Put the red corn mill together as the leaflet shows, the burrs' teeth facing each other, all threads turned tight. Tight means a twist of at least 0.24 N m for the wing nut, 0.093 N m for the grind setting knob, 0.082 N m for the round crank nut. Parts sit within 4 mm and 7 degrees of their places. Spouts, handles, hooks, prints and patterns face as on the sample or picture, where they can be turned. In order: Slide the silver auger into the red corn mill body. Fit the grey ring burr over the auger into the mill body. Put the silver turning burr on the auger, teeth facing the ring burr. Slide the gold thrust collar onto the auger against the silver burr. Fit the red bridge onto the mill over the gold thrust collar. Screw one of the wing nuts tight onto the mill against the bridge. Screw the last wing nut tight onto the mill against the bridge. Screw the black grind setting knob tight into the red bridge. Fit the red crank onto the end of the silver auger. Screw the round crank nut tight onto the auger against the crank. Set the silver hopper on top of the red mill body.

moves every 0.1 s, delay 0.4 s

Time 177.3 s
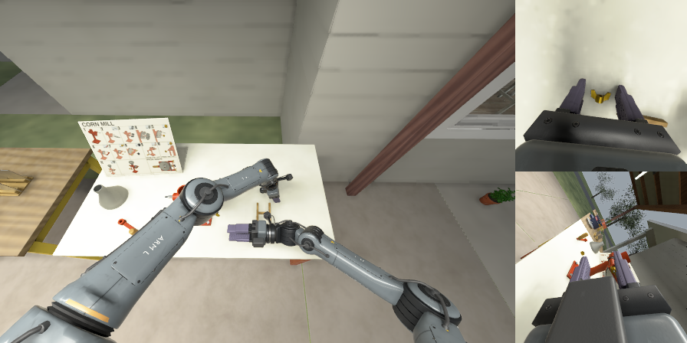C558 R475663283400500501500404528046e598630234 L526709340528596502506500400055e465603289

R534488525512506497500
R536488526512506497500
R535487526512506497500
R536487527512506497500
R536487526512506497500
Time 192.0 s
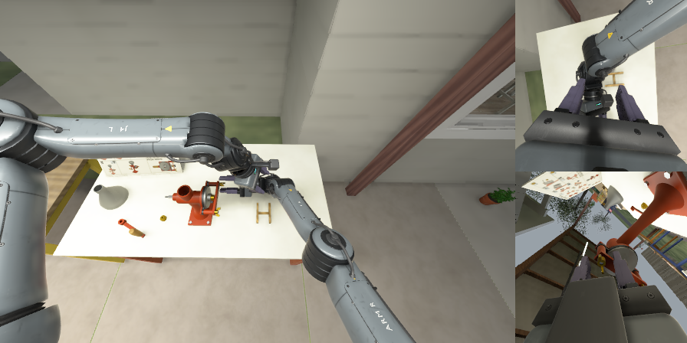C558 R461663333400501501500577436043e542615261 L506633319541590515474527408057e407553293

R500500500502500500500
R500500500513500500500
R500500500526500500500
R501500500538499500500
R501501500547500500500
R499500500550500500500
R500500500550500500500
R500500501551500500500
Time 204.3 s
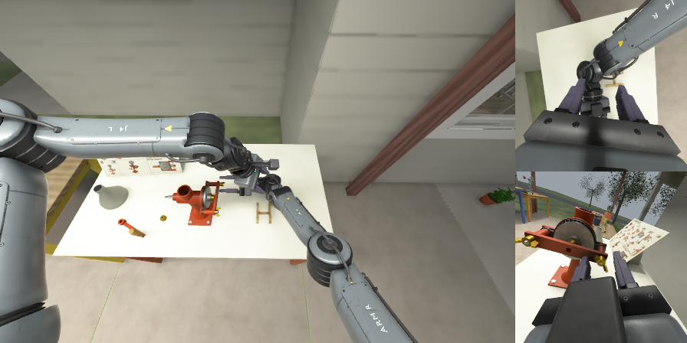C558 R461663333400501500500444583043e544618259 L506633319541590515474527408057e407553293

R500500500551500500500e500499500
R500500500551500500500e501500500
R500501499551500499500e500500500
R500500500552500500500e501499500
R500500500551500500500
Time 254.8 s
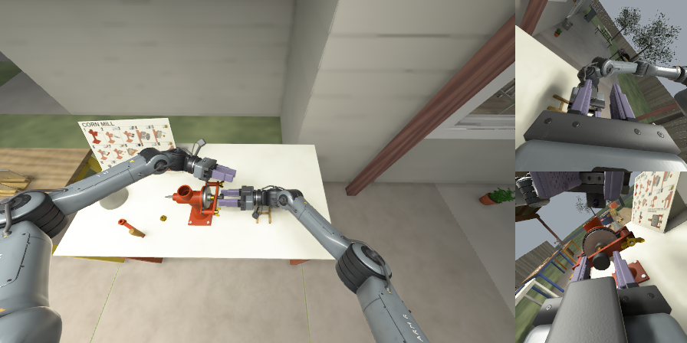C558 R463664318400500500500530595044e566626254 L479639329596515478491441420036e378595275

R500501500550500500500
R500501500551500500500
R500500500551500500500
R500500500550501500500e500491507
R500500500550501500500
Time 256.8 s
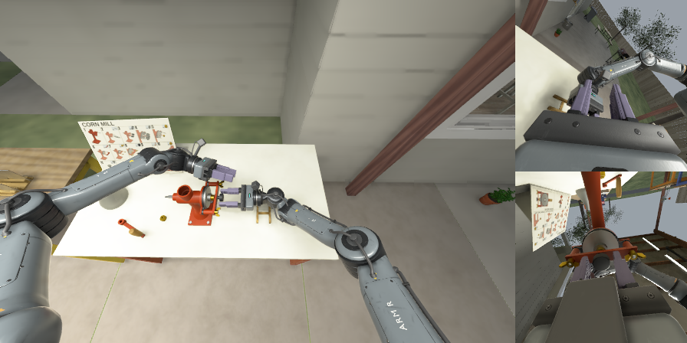C558 R463663318400500500500505400044e562615262 L479639329596515478491441420036e378595275

R500500500500500500460
hold
hold
R500500500500500500463
R500500500
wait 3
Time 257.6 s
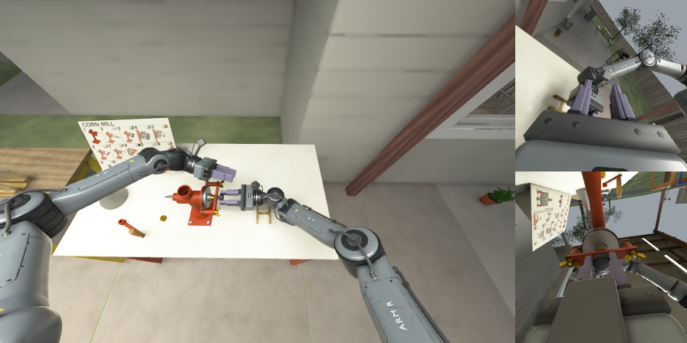C558 R463663318400500500500505400030e562615262 L479639329596515478491441420036e378595275

R500500500493500500500
R500500500480500500500
R500500500467500500500
R500500500456500500500
R500500500450500500500
R500500500448500500500
R500500501448500500500
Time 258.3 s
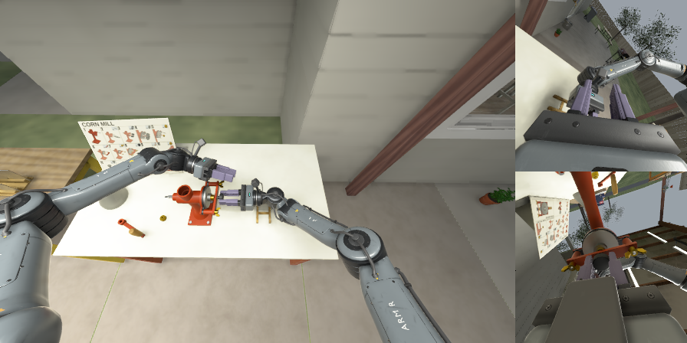C558 R463663318400500500500485401029e563615262 L479639329596515478491441420036e378595275

R500500501449500500500
R500500501448499500500
R500500501448499500500
R500500501448500500500
R500500501449500500500
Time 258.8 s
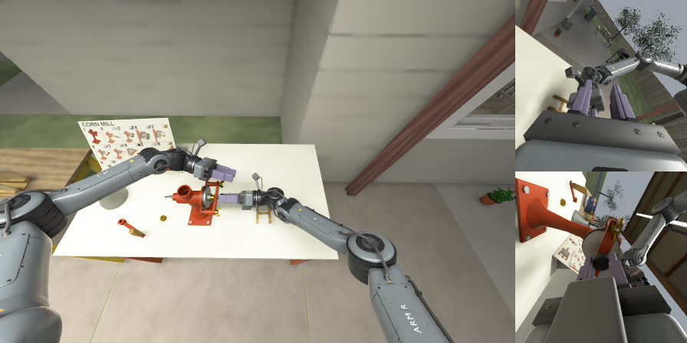C558 R463663318400499501500411455029e568617260 L479639329596515478491441420036e378595275

R500500501449499500500
R500501501448499500500
R500501501448499500500e498503499
R500501501449499499500
R500501501449498499500
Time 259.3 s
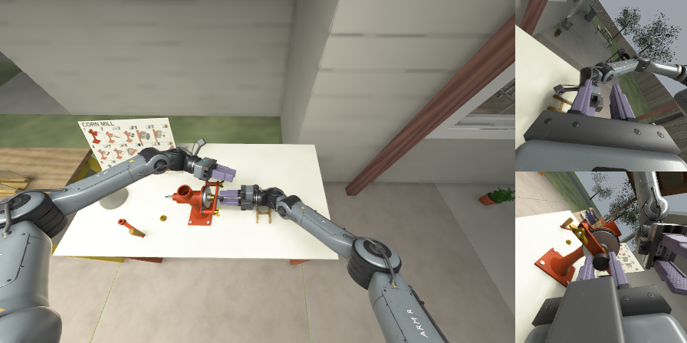C558 R463663318400499501501413550029e570621257 L479639329596515478491441420036e378595275

R500501500448498500500
R500501500448498500500
R500501500448498500500
R500501500448498500500
R500501500448498501500
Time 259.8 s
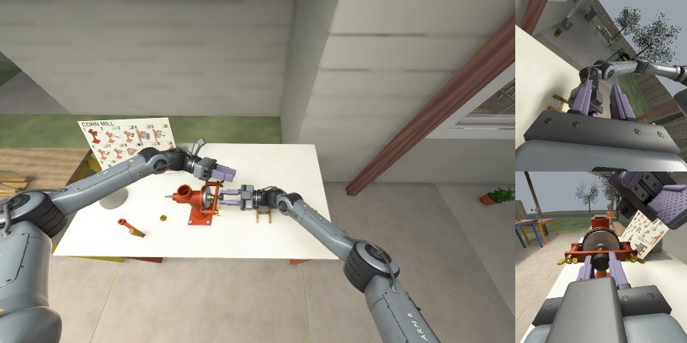C558 R463663318400499502502494600029e570624255 L479639329596515478491441420036e378594275

R500500500448498501500
R500500500448498501500
R500500499448498502500
R500500499449499502500
R500500499449499502500
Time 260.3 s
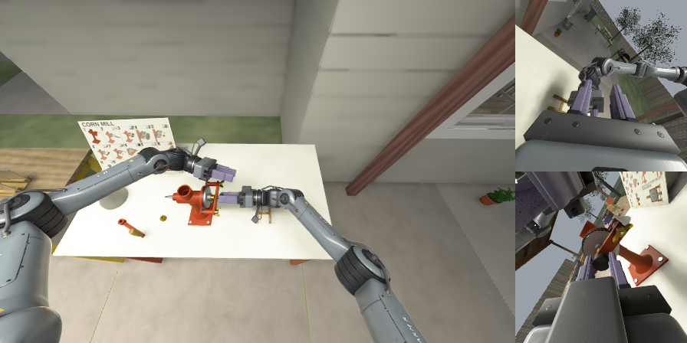C558 R463663318400501502502580560029e565627253 L479639329596515478491441420036e378594275

R500499500448499502500
R500499500448500502500
R500499500449500501500
R500499500448500501500
R500499500448500501500
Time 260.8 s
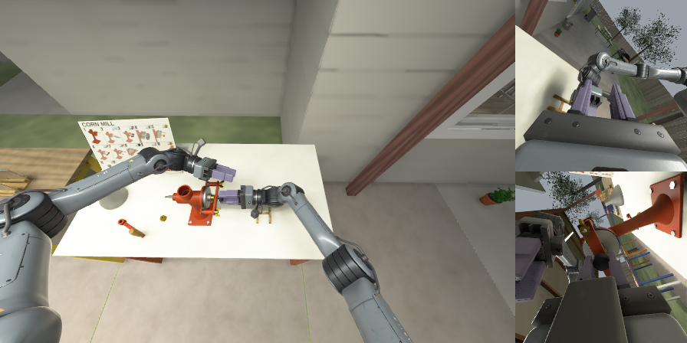C558 R463663318400501500501594466029e558627254 L479639329596515478491441420036e378594275

R500499500453500501500e490491506
R500499500462500501500
R500499500475500501500
R500498500489500500500
R500498500497500500500
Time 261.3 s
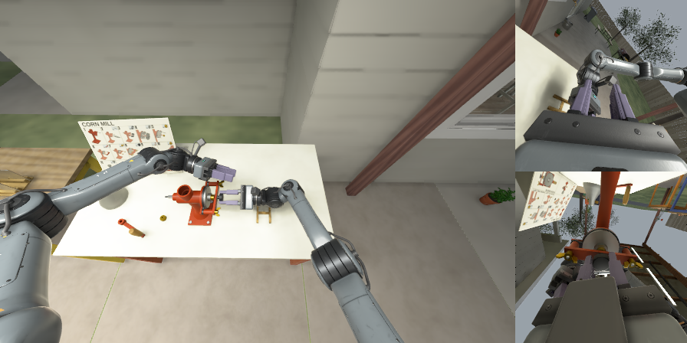C558 R463663318400500500500524403029e549623257 L479639329596515478491441420036e378594275

hold
hold
R500499500501500501515
hold
hold
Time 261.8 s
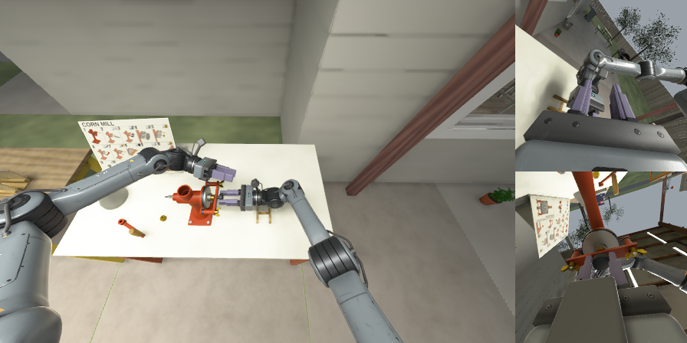C558 R463664318400501500500492400029e547621258 L479639329596515478491441420036e378594275

hold
R501501500
hold
hold
hold
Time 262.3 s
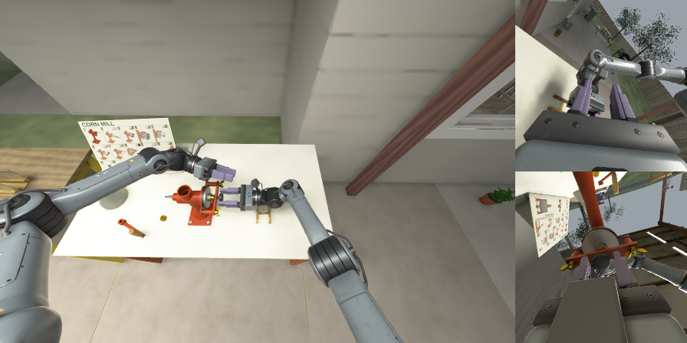C558 R463663318400500500500493400044e547621258 L479639329596515478491441420036e378594275

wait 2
R500500500507500500500
R500500500519500500500e502502498
R500500500532500500500e502502498
R500500500543501499500
R500500500549501499500e514515490
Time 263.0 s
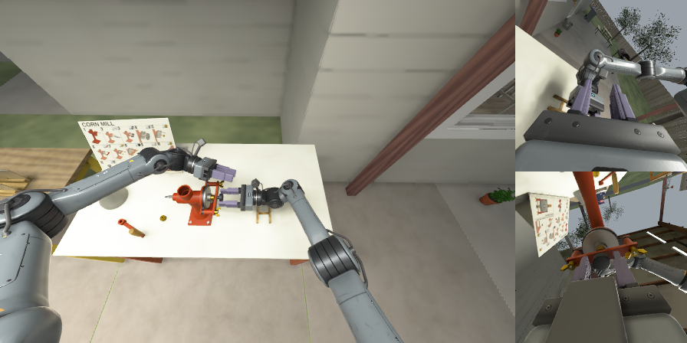C558 R463663318400500500500495400044e547621258 L479639329596515478491441420036e378594275

R501501499551500500500
R500500500551500500500
R500500501551501500500
R500500499551500500500
R500500500551500499500
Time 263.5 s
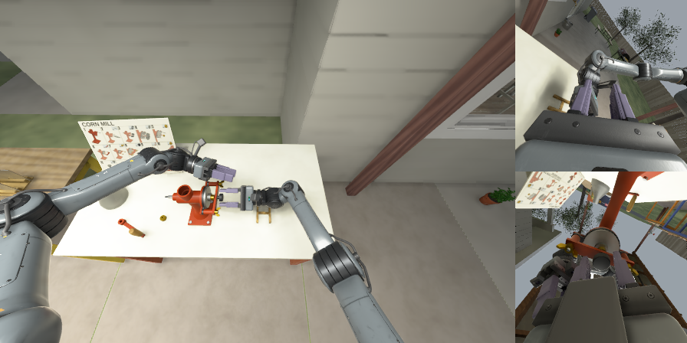C558 R463663318400500500500563422044e551625255 L479639329596515478491441420036e378594275

R500499501551501499500e517503497
R500500500551501500500
R500501499550500500500
R500500500550500500500
R500500501551501500500
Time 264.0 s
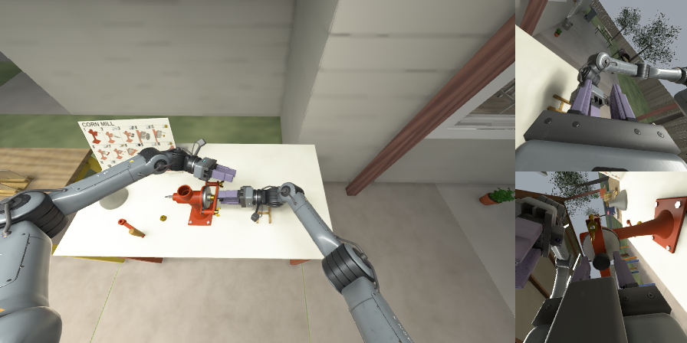C558 R463663318400500500500600508044e557627254 L479639329596515478491441420036e378595275

R501500500551501500500
R500500500551500499500
R500500500550501499500
R500500501550501500500
R500501499551500500500
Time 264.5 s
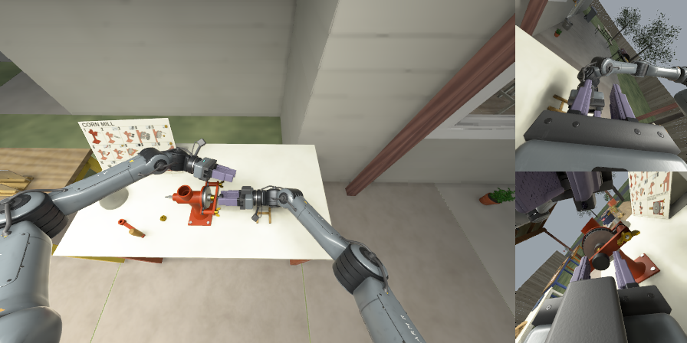C558 R463664318400500500500550587044e564626254 L479639329596515478491441420036e378595275

R500500500551500500500
R500500501550501500500
R500500500550501500500
R500500500551500500500
R500500500551500499500
